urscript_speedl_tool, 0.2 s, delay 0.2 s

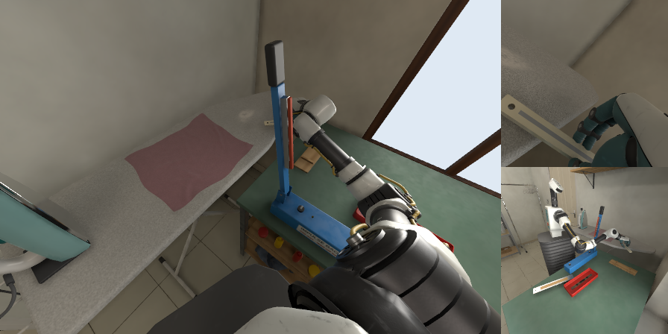R 185 463 645, 0 94 34, -18 -33 92, 15, tips 16 31 124, 23 61 125, 7 61 125, -10 43 56, -22 42 51. Base. Head -33 46. Camera 622, 3 77 64, 100 -4 0

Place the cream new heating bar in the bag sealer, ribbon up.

speedl(in_tool([0.002, -0.002, 0.011, 0.00, 0.00, 0.00]), a=5)
rq_move(253)
set_thumb([0.000, 0.000, 0.000])
set_index([0.000, 0.000, 0.000])
set_middle([0.000, 0.000, 0.000])
set_ring([0.000, 0.000, 0.000])
set_little([0.000, 0.000, 0.000])
set_base([0.000, 0.000, 0.00])
set_head([0.00, 0.00])
